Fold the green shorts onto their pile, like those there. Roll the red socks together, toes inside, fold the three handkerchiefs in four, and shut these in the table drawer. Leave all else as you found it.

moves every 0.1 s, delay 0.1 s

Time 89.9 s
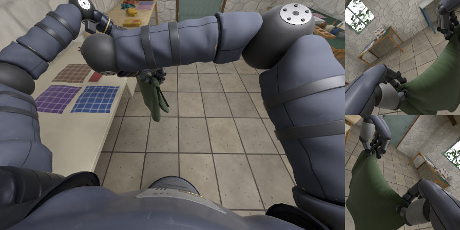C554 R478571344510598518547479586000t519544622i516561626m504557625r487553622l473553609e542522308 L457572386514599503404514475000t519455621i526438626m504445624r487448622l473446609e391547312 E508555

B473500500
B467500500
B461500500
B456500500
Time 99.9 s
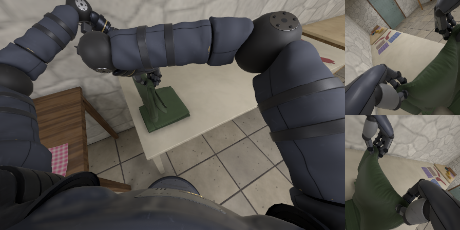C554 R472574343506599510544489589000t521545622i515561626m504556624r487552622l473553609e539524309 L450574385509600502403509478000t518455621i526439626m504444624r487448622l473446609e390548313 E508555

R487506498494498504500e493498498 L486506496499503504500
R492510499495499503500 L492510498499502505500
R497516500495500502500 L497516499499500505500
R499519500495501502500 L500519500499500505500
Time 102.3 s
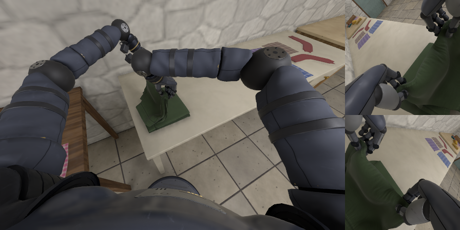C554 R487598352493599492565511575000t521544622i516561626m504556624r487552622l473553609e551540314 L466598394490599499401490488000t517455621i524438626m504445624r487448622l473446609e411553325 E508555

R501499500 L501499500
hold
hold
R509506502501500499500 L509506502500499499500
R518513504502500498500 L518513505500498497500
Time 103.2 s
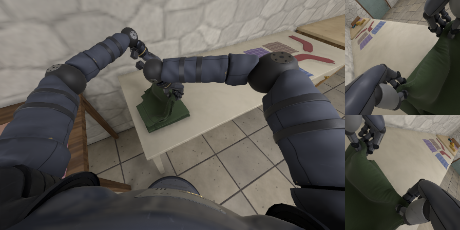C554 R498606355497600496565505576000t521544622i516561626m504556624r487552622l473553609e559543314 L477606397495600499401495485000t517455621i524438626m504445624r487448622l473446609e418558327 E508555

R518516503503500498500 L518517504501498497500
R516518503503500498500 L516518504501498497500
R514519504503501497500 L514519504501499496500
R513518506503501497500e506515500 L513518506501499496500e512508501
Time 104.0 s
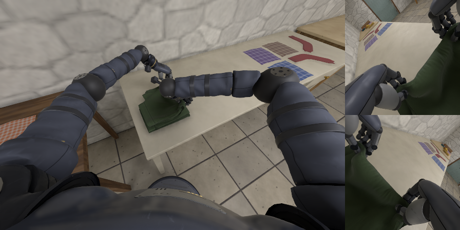C554 R511622360504600504565494575000t521545622i516561626m504556624r487552622l473553609e566552314 L489622402506600501402506481000t517455621i524438626m504445624r487448622l473446609e429567329 E508555

R505514503502500498500 L505514503501498497500
R505514503503500498500 L505515502501498497500
R505513502503500498500 L506514503501498497500
R506513502503500498500 L506513502501499497500
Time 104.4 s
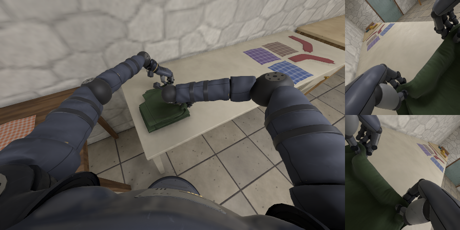C554 R513628361507599508565490575000t521545622i515561626m504556624r487552622l473553609e566556314 L492628403510599502403511478000t517455621i524438626m504445624r487448622l473446609e433571328 E508555

R504508501 L504507502501499498500
hold
hold
hold
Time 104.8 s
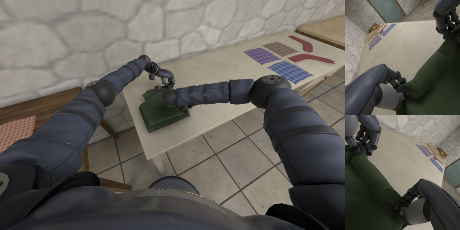C554 R514630362508599509565488575000t521545621i515561626m504556624r487552622l473553609e566557313 L493630404512599503403513477000t517455621i524438626m504445624r487448622l473446609e434572328 E508555

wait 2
R501500501t498522489i504478492m500493497l500501500 L501500500t502478489i495521492m501507497
R501500502501500499500t496509496i504485495m500497499r500504500l499505500 L502500500500500499500t500491496i496513495m501502499r500496500l500496500
R502500502t495494501i504494498m500502500r500508500l499508500 L503500500t498506502i498505498m500497501r500493500l500494500
R502499502501500499500t494488503i503500499m500504501r500508499l500508500 L503500500500500499500t498512503i500502499m500494501r500492500l500494500
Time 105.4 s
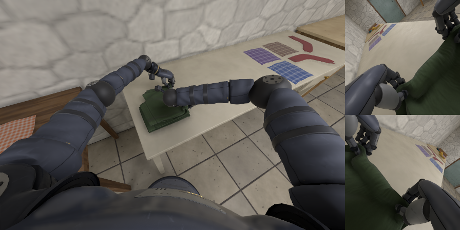C554 R515630362508599510565487575001t521543622i518561626m504557625r487555622l472556609e566557313 L493630404513599503404513477000t517455622i521437627m504445624r487446621l473444609e435572328 E508555

R502499502501500499500t493486502i503503499m500507500r500508500l500508500 L503499501500500498500t497516503i499499499m500491501r500492500l500493500
R501499502501500499500t495490501r500504500 Li499500499r500496500
R501500501501500499500t497490500i502507499m500506500r500506500l500506500 L502499500501500499500t499513500i500495499m500493500r500494500l500492500
R501500501501500499500t500497500i500504500 L502500500501500499500t500504500i500497500m500498500r500496500l500495500
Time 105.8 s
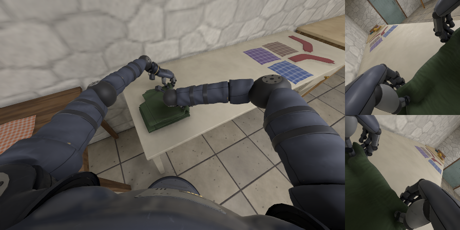C554 R516630363510599511565485575021t514528624i522564625m504564625r487563622l472566609e566557313 L494630404515599503404515477020t514471625i521437625m504436625r487437621l473436609e435573328 E508555

R501499501501500499500t501497500i499505500m500505500r500506500l500506500 L502500500t501504499i500494500m500496500r500494500l500493500
R501499502t501498500i499504500m500504500r500505500l500505500 L503499501500500499500t501501500i500495500m500496500r500495500
R502499502501500499500t501496500i500505500m500505500r500506500l500506500 L503499501500500498500t501504500i500494500m500494500r500494500l500494500
R502500501 L503499500
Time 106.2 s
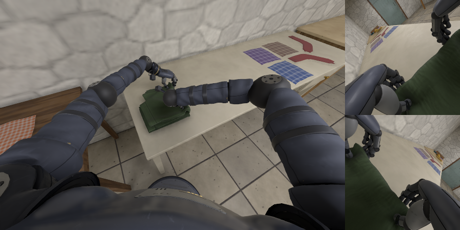C554 R516629364511599513564483575031t515524624i521570625m504570625r487570621l472572609e565557314 L496629404516599504404517477032t515476624i521430625m504430625r487430621l473428609e436573328 E508555

R501500501501500499500t500494500i500505500m500505500r500505500l500505500 L502500500501500499500t500505500i500495500m500495500r500495500l500495500
R501500502t500496500i500503500 L502499501501500499500
R502499502501500499500t500494500i500505500m500506500r500505500l500505500 L501499501500500498500t500506500i500494500m500495500r501494500l500495500
R502499502m500503500 L502499500t500504500i500497500r501497500
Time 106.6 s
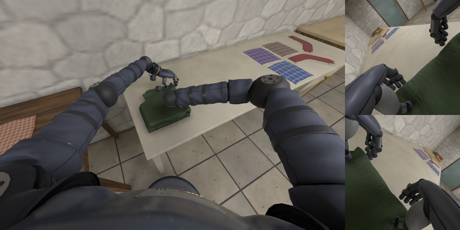C554 R517629365512598514564481574042t515519624i521575625m504575625r487576622l472578609e565557314 L497629404518598504404519478042t515481624i521425625m504425625r487424622l472422609e437573328 E508555

R502499502501500499500t500494500i500506500m500506500r500506500l501505500 L503500500500500499500t500506500i500494500m500494500r500494500l500494500
R502499501502500499500t500497500i500503500m501503500r500503500 L503498500501500499500t500503500i500497500m500497500r500497500l500497500
R502492501t500495500i500504500m501505500r500504500l500504500e499492501 L502492500501500499500t500505500i500495500m500496500r500495500l500496500
R502485502501500499500i500503500m500503500l500503500 L502486501500500499500m500497500
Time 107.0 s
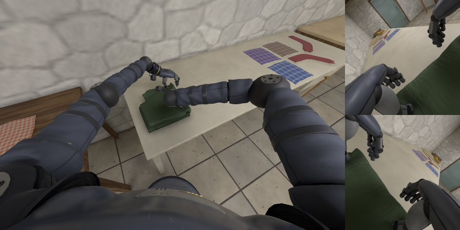C554 R518629365514598516564479574053t515513624i521581625m504581625r487581622l473584609e565555314 L498629404520598505405521478053t515487624i521419625m504419625r488419622l472416609e436573328 E508555

R501482502501500499500t500496500i500504500m500504500r500504500l500503500 L503482501500500498500t500504500i500496500m500496500r500496500l500497500
R502482502t500497500i500503500r500503500l500503500 L503482500t501503500m500497500l500497500
R502482502501500499500t500497500i500503500m500503500r500503500l501500500 L502482500501500499500t501503500i500497500m500497500r500497500l501498500
R503482501501499499500t500497500i500503500m500503500r500503500l500501500 L500482500501499498500t500503500m500497500l500498499
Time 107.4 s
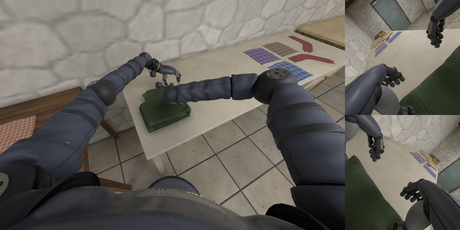C554 R519621367515597517564477574062t515508624i521585625m504585625r487586622l472588609e566551314 L499621405522597505405523478062t515491624i521415625m504415625r488414622l472411609e434571328 E508555

R512484496500495500500m500502500l500501500 L489484493500495499500t500502500r500498500e466494496
R523485490500491500500l500502500 L476486486499492500500i500499500
R529484486500488500500m500501500l500501500e542480488 L468487479499490501500t500501500i500499500r500499500
R531484485499486501500t500499500i500501500r500501500l500502500e546480483 L467487476500488501500t500501500i500498500m500499500r500499500l500496499
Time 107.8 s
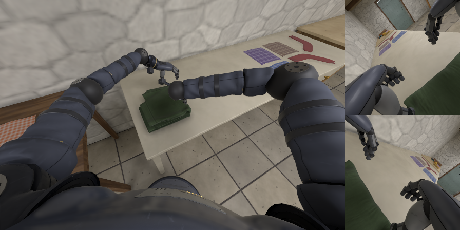C554 R525614364514597519556476579066t515506624i521587625m504587625r487588622l473590609e579544310 L492614401522597507408523470066t515493624i521413625m504412625r488412622l473414610e415568324 E508555

R533486484498486501500m500501500e549482478 L467487475500487500500t500501500r500499500
R534488484498486501500t500499500m500501500r500501500e547484474 L468488474499488500500t500502500r500499500l500496499
R534490484499487501500t500499500i500501500m500501500r500501500 L468489473499488501500m500499500r500499500
R534493483499487500500 L468491472499487501500
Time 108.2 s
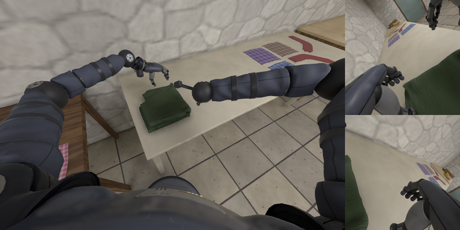C554 R539608357508598520538479590068t515505624i521588625m504589625r487589622l473589609e600537299 L477609391519597511415522453069t515495624i521411625m504412625r488411622l473410609e393562314 E508555

R535494483498487500500 L469492472498486501500
R535495483497488501500 L471493472498486501500
R536496482498489501500e537495456 L474495471498485501500
R536497482498490500500e534497454 L476496469497485502500
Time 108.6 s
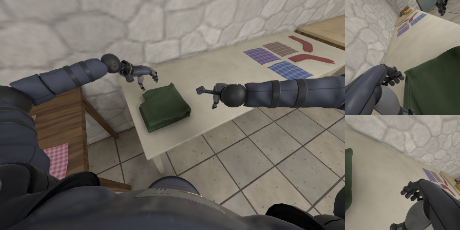C554 R554606350504598518521481596069t515505624i521589625m504589625r487589622l473589609e618536281 L464606379515598514426520435070t515496624i521411625m504411625r488411622l473410609e379557302 E508555

R535497482497490500500e531502452 L477496467497485502500
R535497482497490500500e529505449 L479497466498485502500
R535498482498490501500e525511447 L481498464498485501500
R535499482498490501500e521516446 L482499464497485501500
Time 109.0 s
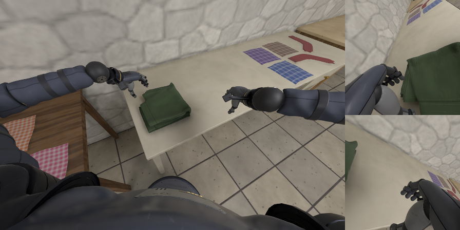C554 R570605341501599515506485599069t515505624i521589625m504589625r487589622l473589609e631538259 L454605364509599514443517420070t515496624i521411625m504411625r488411622l473410609e370555289 E508555

R525500487499493500500 L488499475498489501500
R511500495 L495499490
R501501500499499499500
hold
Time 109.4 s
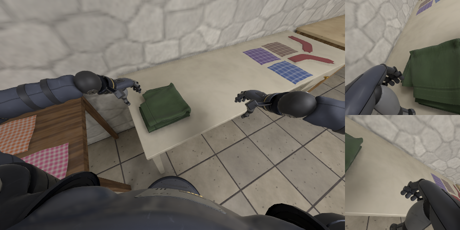C554 R578604337499599514498486599069t515505624i521589625m504589625r487589622l473589609e634541249 L449604356507599513453515413070t515496624i521411625m504411625r488411622l473410609e367554284 E508555

R500500501500500500500
hold
hold
hold
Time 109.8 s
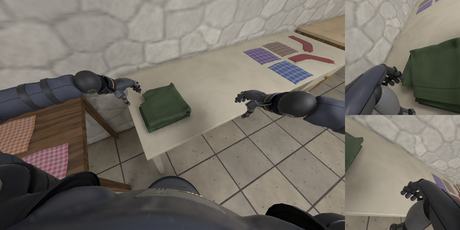C554 R578604337499599514497486599069t515505624i521589625m504589625r487589622l473589609e634541249 L449604356507599513453514413070t515496624i521411625m504411625r488411622l473410609e367554284 E508555

R499500501
R498500500 L499502500
hold
hold
